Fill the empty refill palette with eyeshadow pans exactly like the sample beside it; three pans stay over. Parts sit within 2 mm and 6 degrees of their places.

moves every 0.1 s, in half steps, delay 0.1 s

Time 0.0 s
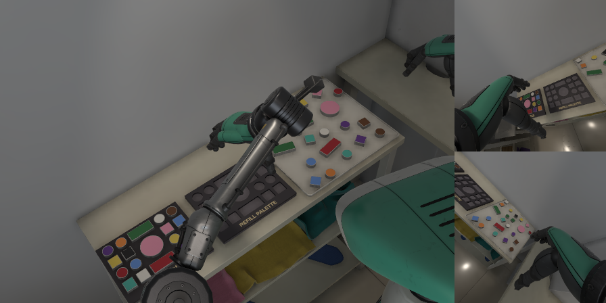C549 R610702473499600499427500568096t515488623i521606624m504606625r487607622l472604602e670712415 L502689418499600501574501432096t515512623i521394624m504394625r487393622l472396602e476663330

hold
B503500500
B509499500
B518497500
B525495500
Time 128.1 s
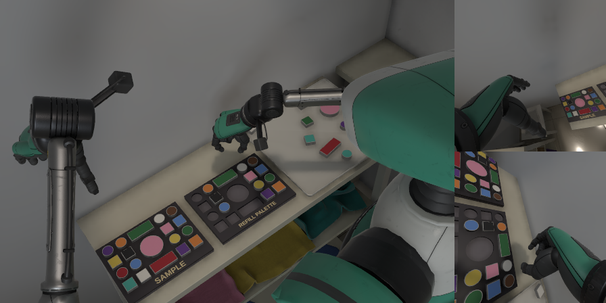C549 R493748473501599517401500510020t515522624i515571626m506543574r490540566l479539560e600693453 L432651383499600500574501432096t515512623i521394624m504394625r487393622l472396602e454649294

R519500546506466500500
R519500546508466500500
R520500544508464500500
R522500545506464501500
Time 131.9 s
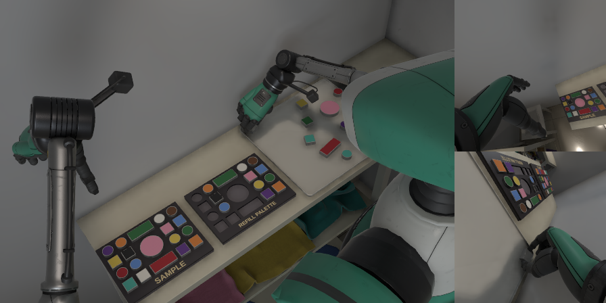C549 R507762503475594522432499427013t515526625i515565626m506543574r490540566l479539560e583690453 L432651383499600500574501432096t515512623i521394624m504394625r487393622l472396602e454649294

R500486498t501514497i501488497m500500497r500500497l501500497
R501476496i501488497m500500497r500500497l501501497
R500470494t501512497m500500497
R496470483500502500500m500500497r500500497l500500498
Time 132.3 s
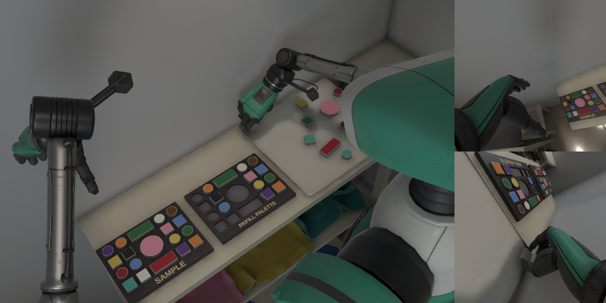C549 R507760503476594522432499427011t515528625i515565626m506544570r490540562l479539556e586690454 L432651383499600500574501432096t515512623i521394624m504394625r487393622l472396602e454649294

R492476467500504500500m500500497l500500498
R489482448500506500500m500500497r500501497l500500498e552502505
R485488428500506502500
R483494413500506502500m500500497r500501498l500501498
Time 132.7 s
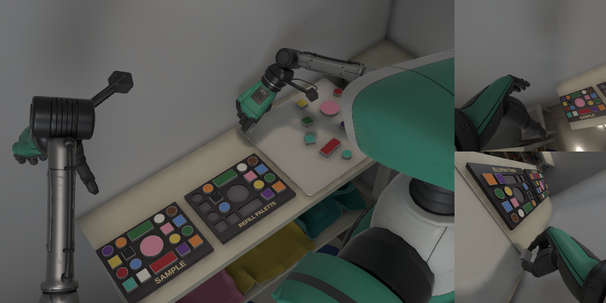C549 R505754496477594523430500429011t515528625i515565626m507544567r490540559l479540553e595690455 L432651383499600500574501432096t515512623i521394624m504394625r487393622l472396602e454649294

R481498404498506501500
R480498402498506501500
R480498402500506502500m500501498r500501499l500501499
R480498402500506502500
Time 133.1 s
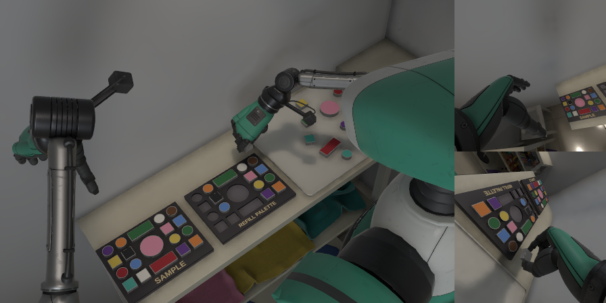C549 R501754477478594524426500433011t515528625i515565626m507544564r490541557l479541551e604692454 L432651383499600500574501432096t515512623i521394624m504394625r487393622l472396602e454649294

R481498404498506501500
R480498402498508500500r499501499e501506496
R480498402498508500500
R481498404498506501500
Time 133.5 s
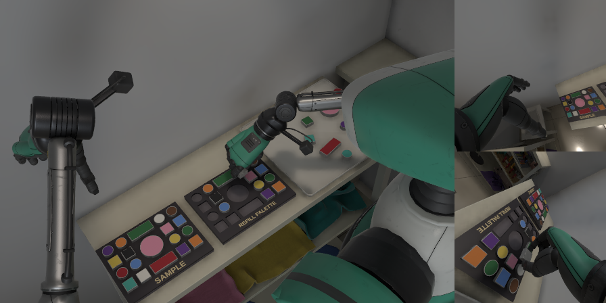C549 R497754456479594526423500437012t515528625i515565626m507545562r490542556l478542551e606694453 L432651383499600500574501432096t515512623i521394624m504394625r487393622l472396602e454649294

R482498409498506501500
R482500417500506500500
R486508432500506500500
R492516452
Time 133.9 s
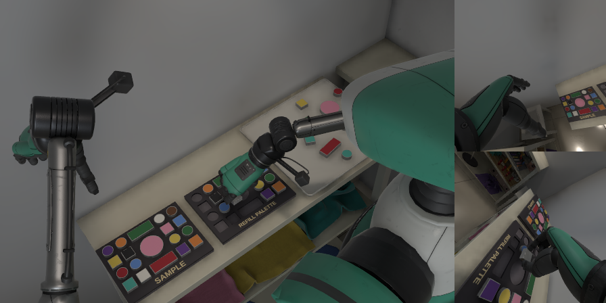C549 R493754437480594526420500441012t515528625i515565626m507545562r490542556l478542551e603698450 L432651383499600500574501432096t515512623i521394624m504394625r487393622l472396602e454649294

R495522472500504500500
R497518489
R499510496
hold
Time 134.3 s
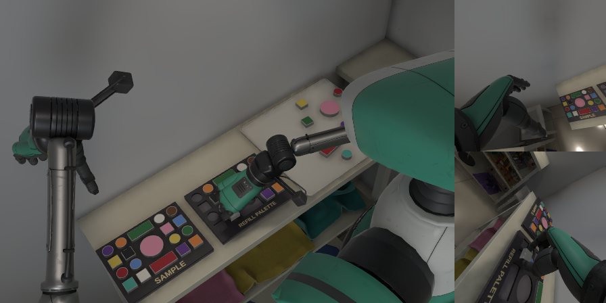C549 R491758430481594527418500443012t515528625i515565626m507545562r490542556l478542551e601702446 L432651383499600500574501432096t515512623i521394624m504394625r487393622l472396602e454649294

hold
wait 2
R502506500
R504514499
R504516499
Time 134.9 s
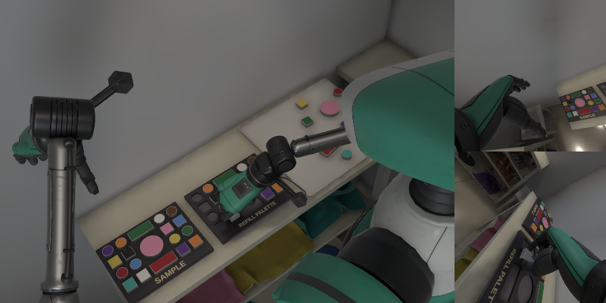C549 R491759430481594527418500443012t515528625i515565626m507545562r490542556l478542551e601702446 L432651383499600500574501432096t515512623i521394624m504394625r487393622l472396602e454649294

R500510498
R500504498
hold
hold
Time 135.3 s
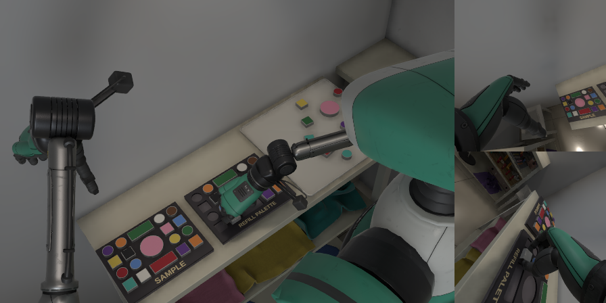C549 R492761430481594527418500443012t515528624i515565626m507545562r490542556l478542551e602703446 L432651383499600500574501432096t515512623i521394624m504394625r487393622l472396602e454649294

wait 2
Rt501506499i501494499
R500500500t501500500i500499500
R500498500t500499500i500501500
R500496500t500498500i500501500
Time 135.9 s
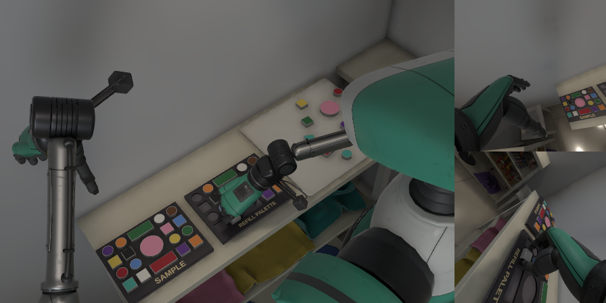C549 R492761430481594527418500443013t515527625i515566626m507545562r490542556l478542551e602703446 L432651383499600500574501432096t515512623i521394624m504394625r487393622l472396602e454649294

R500490500t500498500i500502500
R500482500t500497500i500503500
R503476503t500496500i500504500
R506472508498504500500t500499500i500501500m500499505r500498503l500499501
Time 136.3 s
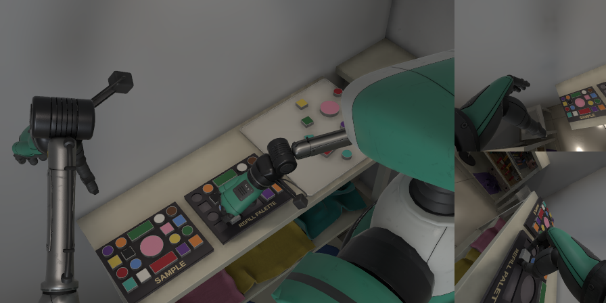C549 R492759430481594527418500443016t515525625i515568626m507545562r490542556l478542551e602702446 L432651383499600500574501432096t515512623i521394624m504394625r487393622l472396602e454649294

R515474520495508497500t500498500i500503500m500498507r500498506l501498506
R528480536493512496500i500502499m500499509r500499505l500499504
R544488555491514494500m500500503r500500503l500499503
R555494566491514494500m500500502r500500502l501499503
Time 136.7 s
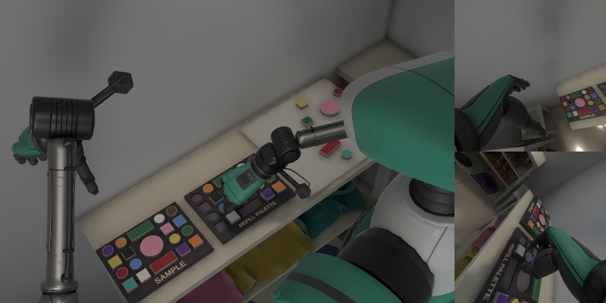C549 R495754434484595525415499448020t515522625i515571626m507543569r490540561l478540555e606700448 L432651383499600500574501432096t515512623i521394624m504394625r487393622l472396602e454649294

R564498574491516494500m500500502r500500502
R567500577491516496500m499500504r500500502l501499503
R568500579489516495500r500500502
R568500581489516495500r500500502
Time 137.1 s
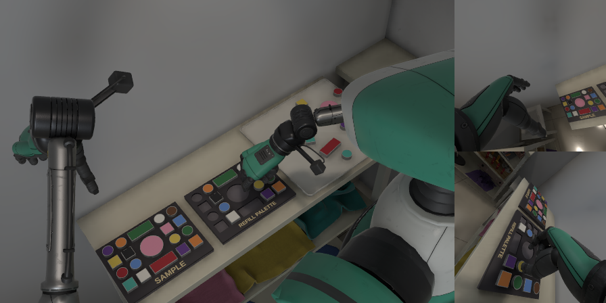C549 R509753449490598520409499458021t515522625i515572625m507543572r490540563l479539558e617692452 L432651383499600500574501432096t515512623i521394624m504394625r487393622l472396602e454649294

R568502581491516496500i500499500r500500502l500501501
R568500579491516496500
R570500580491516496500
R570502580491516496500
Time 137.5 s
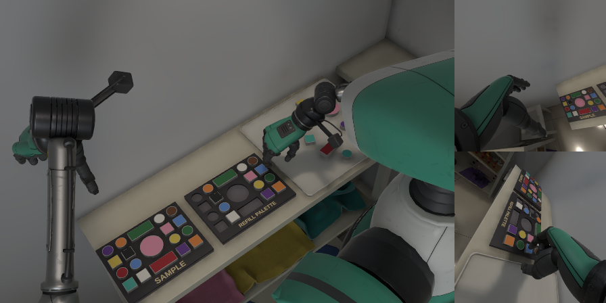C549 R524753466495599513405499469021t515522625i515572625m506543574r490540566l479539559e628684453 L432651383499600500574501432096t515512623i521394624m504394625r487393622l472396602e454649294

R566500579491516496500
R562502574489516495500
R552506563490514498500
R543510548492512498500
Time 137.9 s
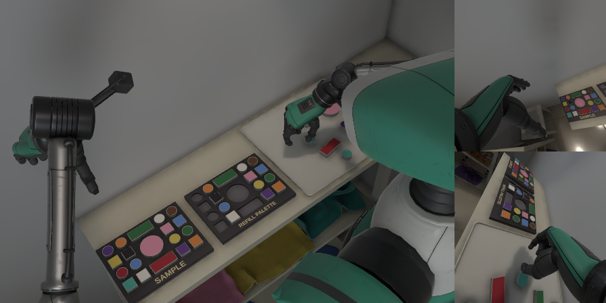C549 R538753482498600506402499480021t515522625i515572625m506543574r490540566l479539559e633678452 L432651383499600500574501432096t515512623i521394624m504394625r487393622l472396602e454649294

R527518530494510499500
R514520516496506499500
R505516505499504498500
hold
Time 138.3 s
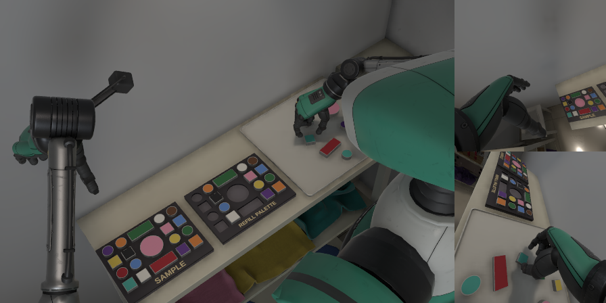C549 R545757490499600501401499487021t515522625i515572625m506543574r490540566l479539559e634679452 L432651383499600500574501432096t515512623i521394624m504394625r487393622l472396602e454649294

R500500500500500500500
hold
hold
hold
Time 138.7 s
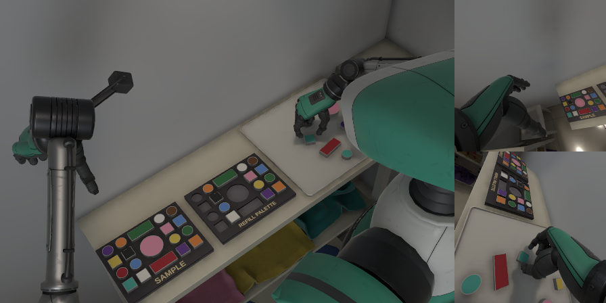C549 R545758490499600500401499488021t515522625i515572625m506543574r490540566l479539559e633679452 L432651383499600500574501432096t515512623i521394624m504394625r487393622l472396602e454649294

R498510500
R498518500500498500500e491506502
R500520500
R500514500t500503500i500498500
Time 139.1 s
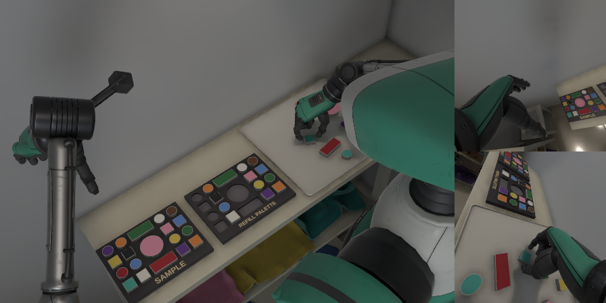C549 R545760490499600500401499487021t515522625i515572625m506543574r490540566l479539559e633680452 L432651383499600500574501432096t515512623i521394624m504394625r487393622l472396602e454649294

R500510500
R500504500t501508499i501493499m500501499r500500499l500500499
Rt500501500i500499500m500501501r500500501l501500500
R500500500t500504499i500496499m500501500r500500499
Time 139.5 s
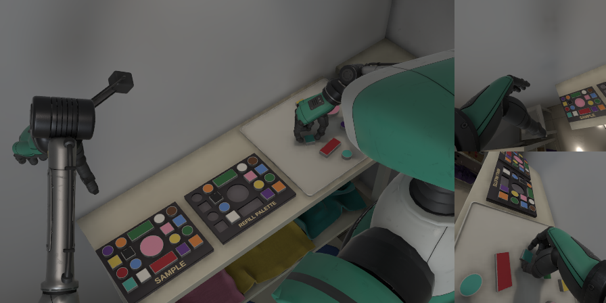C549 R545762490499600500401499487014t515527624i516569625m506543573r490540565l478539559e632681452 L432651383499600500574501432096t515512623i521394624m504394625r487393622l472396602e454649294

Rt500508498i500493499m500500498r500500497l500500498
R500498500t501511497i501490498m500500497r500500497l500500497
R500490500m500500497r500500497
R500480500t501509498i501490498m500500497r500500497l501501498
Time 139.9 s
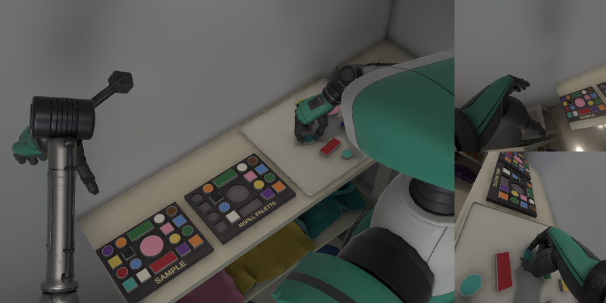C549 R545762490499600500401499487011t515529623i515567625m506544571r490540563l479539557e632681452 L432651383499600500574501432096t515512623i521394624m504394625r487393622l472396602e454649294

R497472497500504500500m500500497l501501498
R494468492500508500500m500500497r500500497l501501498
R482472481500514500500m500500497r500501497l500500498
R469478467500522500500
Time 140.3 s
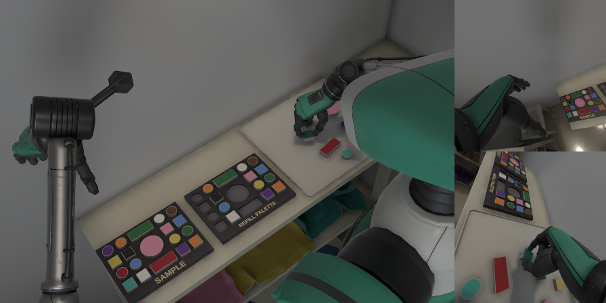C549 R544756489500600501400500491011t515529624i515566625m506544568r490540560l479540554e634678452 L432651383499600500574501432096t515512623i521394624m504394625r487393622l472396602e454649294

R453486449500528500500t501510498m500500497r500501497l500500498
R442492436500530502500
R434494427498530501500
R431496424498532501500m500501498r500501499l500501499
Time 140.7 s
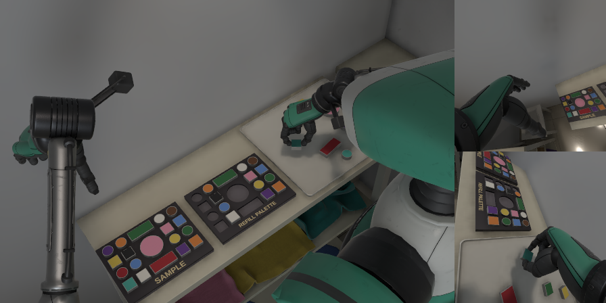C549 R533754478500600501401500512011t515529624i515567625m506544565r490541557l479540552e634677453 L432651383499600500574501432096t515512623i521394624m504394625r487393622l472396602e454649294

R429498424500532500500
R431498424500532500500
R430498426500532500500
R430498426502532500500e438566478
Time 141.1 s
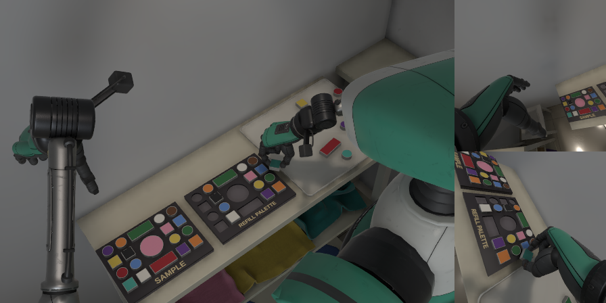C549 R518754461500600500406500535011t515529624i515567625m506545563r490542556l478541551e626688451 L432651383499600500574501432096t515512623i521394624m504394625r487393622l472396602e454649294

R430498426502532500500e428566473
R430496428501532502500e420564465
R430500426500532500500e413562459
R430498426500532500500e409552454
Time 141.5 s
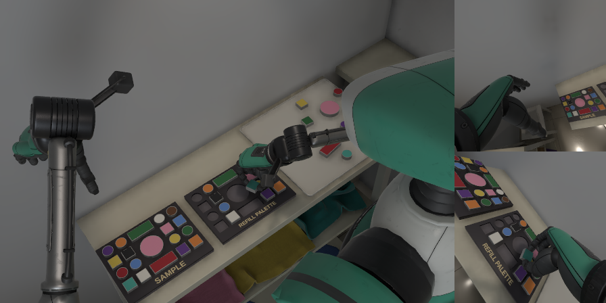C549 R503754446500600501417499556011t515529624i515567625m506545563r490542556l478541551e611702445 L432651383499600500574501432096t515512623i521394624m504394625r487393622l472396602e454649294

R434500427500532500500e408544450
R437498432502532500500e411534446
R446506443500530500500
R458514454500526500500
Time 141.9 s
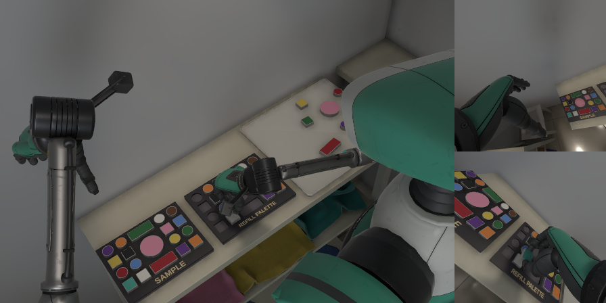C549 R489754430500600501433500574011t515529624i515567625m506545563r490542556l478541551e592712434 L432651383499600500574501432096t515512623i521394624m504394625r487393622l472396602e454648294

R474520471500518500500
R487522484502512500500
R495514495
hold
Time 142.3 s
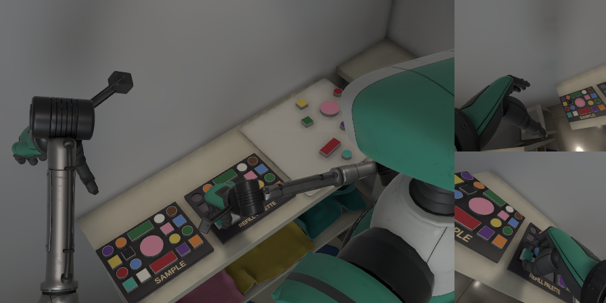C549 R484758425501600501443500582011t515529624i515567625m506545563r490542556l478541551e582715426 L432651383499600500574501432096t515512623i521394624m504394625r487393622l472396602e454648294

hold
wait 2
R501510502
R501518502500498500500
R502516500
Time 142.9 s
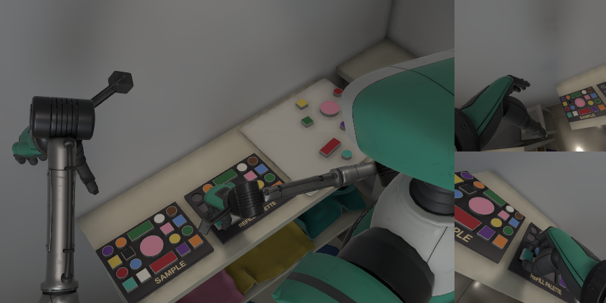C549 R484759425500600501443499582011t515529624i515567625m506545563r490542556l478541551e582715426 L432651383499600500574501432096t515512623i521394624m504394625r487393622l472396602e454648294

R500510500
hold
hold
hold
